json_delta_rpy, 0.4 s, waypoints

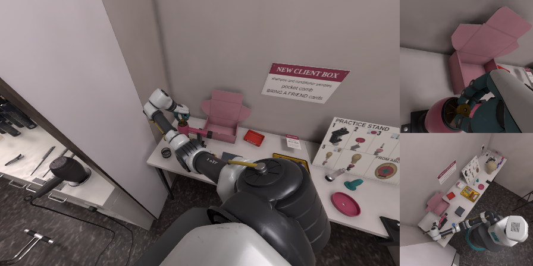R 553 -415 202, 0 0 -100, -17 -99 0, 13, tips 16 33 124, 24 61 125, 5 61 125, -10 40 61, -21 40 55. Base. Head -45 47. Camera 50 -61 738, 48 -48 -73, -71 -71 0

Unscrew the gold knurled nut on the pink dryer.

{"arm": {"position": {"x": -0.5, "y": -0.4, "z": 1.3}, "rotation": {"roll": 0.1, "pitch": -0.1, "yaw": 46.3}, "grip": 0.00, "thumb": {"thumb_x": 1.3, "thumb_y": 21.0, "thumb_z": -7.8}, "index": {"index_x": -1.8, "index_y": -10.7, "index_z": -3.8}, "middle": {"middle_x": 0.3, "middle_y": -9.5, "middle_z": -3.9}, "ring": {"ring_x": 0.0, "ring_y": 0.5, "ring_z": -3.2}, "little": {"little_x": -0.1, "little_y": 0.2, "little_z": -2.8}}, "base": {"forward": 0.1, "left": 0.0, "turn_left": 0.0}, "head": {"pan": 0.2, "tilt": -0.1}}
